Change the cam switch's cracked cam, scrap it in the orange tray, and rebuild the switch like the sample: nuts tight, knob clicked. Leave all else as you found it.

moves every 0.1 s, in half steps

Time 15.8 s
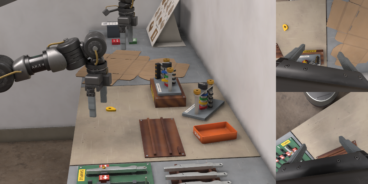C522 R461656595500600500522500598110e386620585 L482637719500600500522500598110e449542762

hold
R501498498
R508492493498498495500
R517482484493496488500
R527470475490494480500
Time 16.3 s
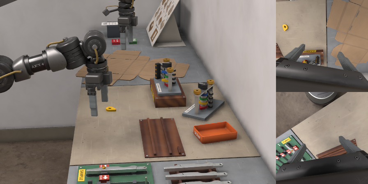C522 R463654593504600498520502598110e386620583 L482637719500600500522500598110e449542762

R537456469486492473500
R546442464481488465500e502498454
R550424468478482457500e502496444
R553406476477476450500e503492433
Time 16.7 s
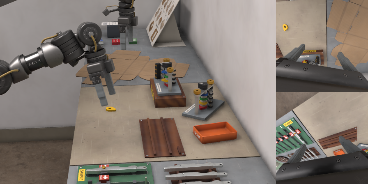C522 R472642586529595486513510599110e387619573 L482637719500600500522500598110e449542762

R549392490475470444500e504488422
R536382508477462441500
R525374545478446439500
R534378611480428444500
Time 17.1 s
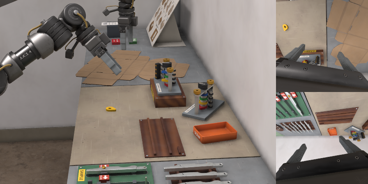C522 R480617589570570486492527596110e388615555 L482637719500600500522500598110e449543762

R548400671481418456500e576442479
R547424701481416465500e598428502
R526442707478412472500e599420511
R497464693474412476500e591416518
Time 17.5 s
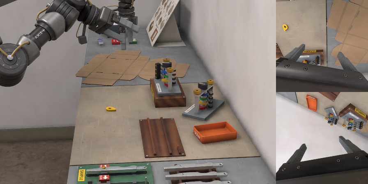C522 R489599627583549525450549572110e407601552 L482638719500600500522500598110e449542762

R470484672468410483500e590404516
R452510639465414490500e582398514
R443532606460418496500e575388513
R443552564454426503500e566386515
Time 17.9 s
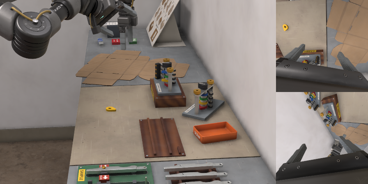C522 R480601658561554559426566516110e424579556 L482637718500600500522500598110e449542762

R448562522452434508500e556382517
R456562481449444514500e547380518
R467556447448454516500e537384520
R478546421448464517500e528386520
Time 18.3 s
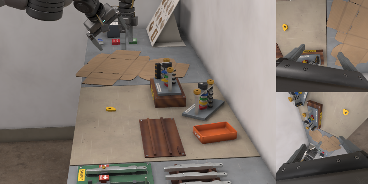C522 R471614656530579553426555461110e434555559 L482638719500600500522500598110e449542762

R488530404450474521500e520394523
R497514393452482522500e514400522
R503500391456490519500e506408520 Le500504500
R507488397462496515500e502420519
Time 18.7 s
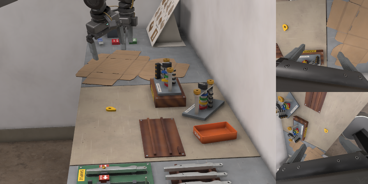C522 R469618633511596526427526437110e437534562 L482638719500600500522500598110e449543762

R507476406467500513500e499426517
R505474418472504513500e497436516
R505474434478506509500e497452516 L498500499
R504476449483504508500e497464512
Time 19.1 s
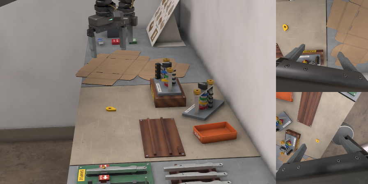C522 R470613616502600506424506435110e436521565 L482637719500600500522500598110e449542762

R503484466489502506500e497476507
R501492483
R501496494497500501500
hold
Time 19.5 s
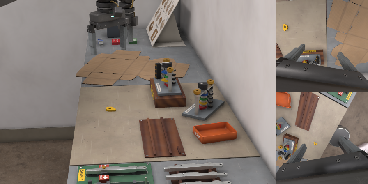C522 R470611611500600500423500436110e436518566 L482637719500600500522500598110e449542762

hold
hold
B504500502
B513500508
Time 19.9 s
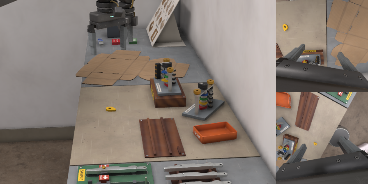C522 R471611611500600500423500436110e436518566 L482637719500600500521500598110e449542762

B525500515
B536501521
B545501527
B552501530
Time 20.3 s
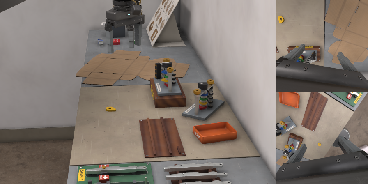C522 R487611616500600500428500431110e455518569 L492637724500600500515500599110e456542766

L501502503 B558502533
B560502536
B560502535
B559502534
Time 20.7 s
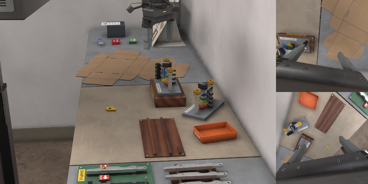C522 R515611627500600500435500424110e489518578 L509637736500600500505500600110e469542773

R499500502 B555502533
B549502528
B540501522
B530501516
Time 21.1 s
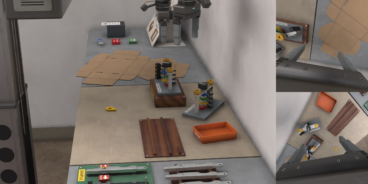C522 R539611640499600500442499418110e516518588 L522638747499600500496500600110e478542780

R494496495 L495494496 B519500511
R492494494
hold
hold
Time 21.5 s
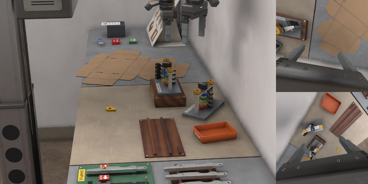C522 R543611642499600500444500417110e521518590 L525637749500600500494500600110e481542782

hold
hold
hold
L502502501
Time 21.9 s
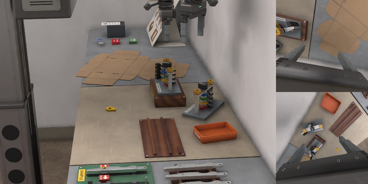C522 R543611642500600500444500417110e521518590 L525637749500600500494500600110e481542782

hold
hold
hold
hold
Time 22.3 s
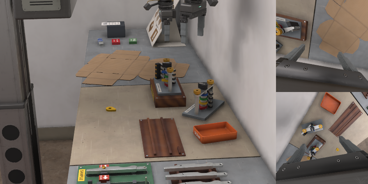C522 R542611642500600500444500417110e521518590 L524637749500600500494500600110e481542782

R502504501 L502504501
R500512500e500512500 L500512500e500512500
R498526499e500526500 L498526499e500526500
R498538499e500538500 L498538499e500538500
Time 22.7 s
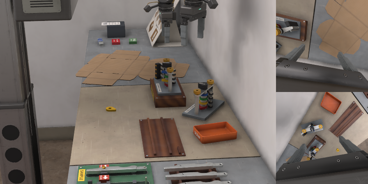C522 R542614642500600500444500417110e521521590 L524640749500600500494500600110e481545782

R501548498e500546500 L500548500e501546498
R502552501e502550501 L500552500e502548501
R502550501e502548501 L500550500e502550501
R500542500e500542500 L500544500e500544500
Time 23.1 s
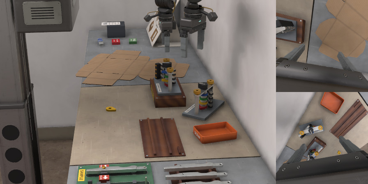C522 R543625642500600500444500417110e522531590 L525651749500600500494500600110e481555782

R498540499e500542500 L500540500e500542500
R498540499e500542500 L500538500e500540500
R500540500e500540500 L498538499e500540500
R500538500e500538500 L500538500e500538500
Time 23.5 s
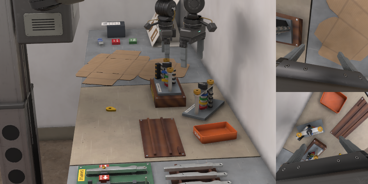C522 R543633642500600500444500417110e522540590 L524660749500600500494500600110e481564782

R500536500e500538500 L500538500e500538500
R498536499e500538500 L500538500e500538500
R498536499e500538500 L498536499e500538500
R501536498e500536500 L498536499e500538500
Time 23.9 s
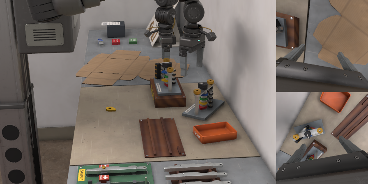C522 R542641642500600500444500417110e522548590 L524668749500600500494500600110e481572782

R501532498e498532499 L500530500e499534502
R500518500e498522499 L500518500e499524502
hold
hold
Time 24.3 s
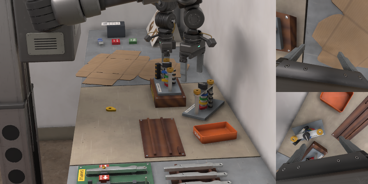C522 R543646642500600500444500417110e521553590 L524672749500600500494500600110e481577782

hold
hold
hold
R506506505500500500460
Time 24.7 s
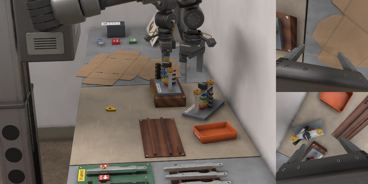C522 R543646642500600500444500417110e521553590 L524672749500600500494500600110e481577782

R513508510500498500460
R526512521500498500460
R536518530500496500460
R544522538500496500460
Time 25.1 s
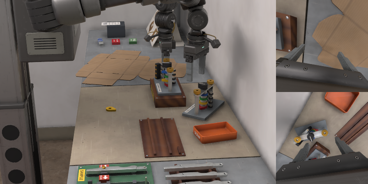C522 R548648646499600500445500416078e521555596 L524672749500600500494500600110e481577782

R542522537501496498460
R533518529501496498473
R521516517
R511516505
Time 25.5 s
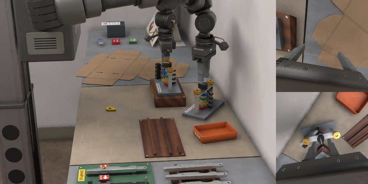C522 R555652653499600500448500415036e519561607 L524672749500600500494500600110e481577782

R504514502
hold
R500504500
hold
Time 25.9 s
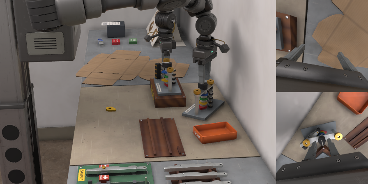C522 R556654653500600500447500415036e519562608 L524672749500600500494500600110e481577782

hold
R498500499
hold
hold
hold
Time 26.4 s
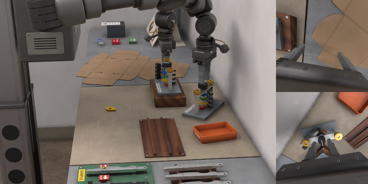C522 R555654653500600500447500415036e519562608 L524672749500600500494500600110e481577782

L501488498500500500460
L502470496500502500460
L507442486496506498460
L511420472492512498460e501446503
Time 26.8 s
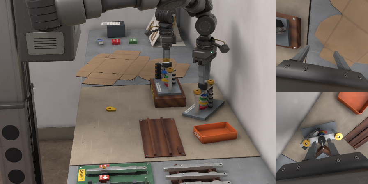C522 R556654653500600500447500415036e519562608 L525664747501600498497502600075e480574782

L520416452486522496460e506442496
L531424435481532493460e511454490
L538442419476538491460
L546462407473544487462
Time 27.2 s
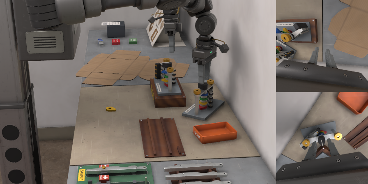C522 R555654653500600500447500415036e519562608 L532649732504598483522516596016e482565781

L547482400473546483500
L548492399473546478500
L548500399474544476500
L546504398474544475500
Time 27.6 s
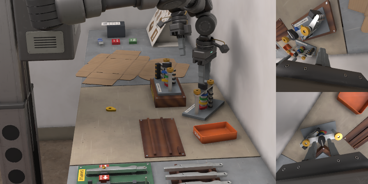C522 R555654653500600500447500415036e519562608 L542648710509592461556527578000e488568775

L548506399473544472500
L547506400474542470500
L549506401476540467500
L549504401475538464500
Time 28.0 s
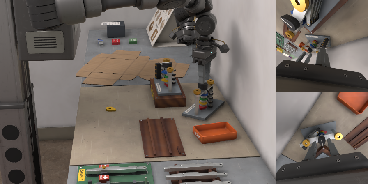C522 R556654653500600500447500415036e519562608 L552649689513580442582524552000e495576768

L546504402476536462500
L544504406479532461500e529536458
L540504419481526465500e522530462
L532504436485522471500
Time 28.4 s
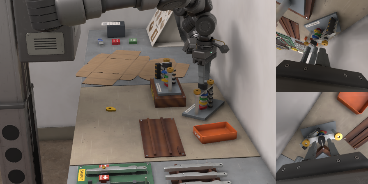C522 R556654653500600500447500415036e519562608 L561649670517567427596507529000e500583759

L521504455490514480500
L512508470493508488500
L506510487
L502512496499500497500
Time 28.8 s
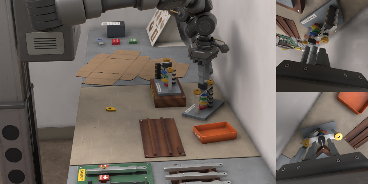C522 R556654653500600500447500415036e519562608 L563651665518562423597500523000e502587755

L502510501
hold
hold
L498500499
hold
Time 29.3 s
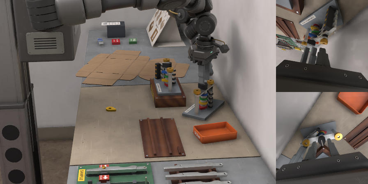C522 R555654653500600500447500415036e519562608 L563652665518562424597500523000e502588754

hold
R500506500 L502506496
R500512500 L502512492
R500522500 L502516490498502499500
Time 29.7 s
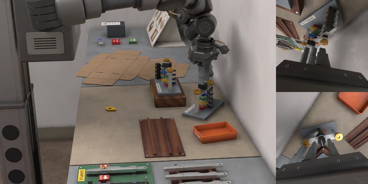C522 R555656653500600500447500415036e519563608 L564653664518562424597500523000e502589754

R501528498 L502516490
R500526500 L501518494500500500500
R500518500 L499516497
L500514500
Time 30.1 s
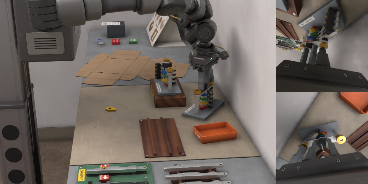C522 R556661653500600500447500415036e519567609 L564657663518561423597500523000e503591752

L500518500
L499522502
L499526502
hold
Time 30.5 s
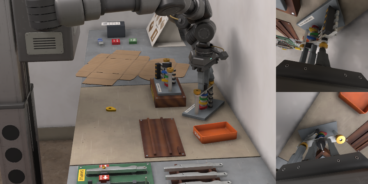C522 R555661653500600500447500415036e519567609 L564657662519560422597499523000e503592751

hold
hold
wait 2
R506504501
hold
